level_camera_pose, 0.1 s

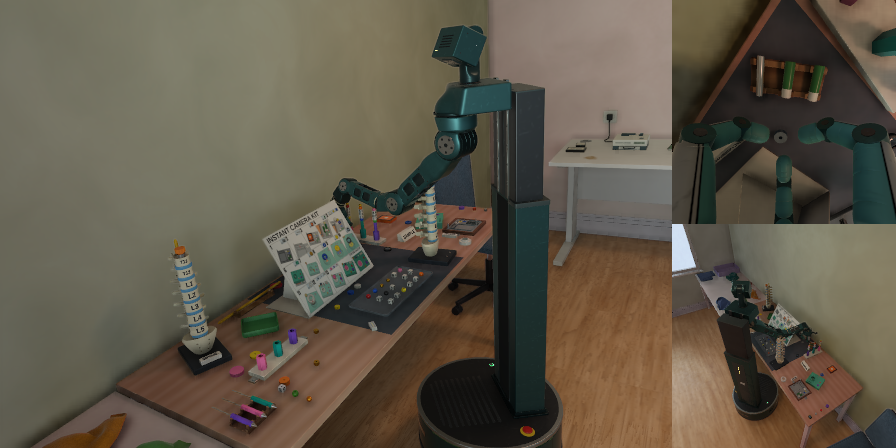R -80 776 1996, 0 100 0, 92 0 -39, 36, tips 0 -27 137, 23 13 136, -23 13 136. Base. Camera 841, -4 33 94, 99 12 0
R480694749500600500592500461036t500500500i500500500m500500500 B500500500

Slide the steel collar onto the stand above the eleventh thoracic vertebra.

R480699742500600500592500461036
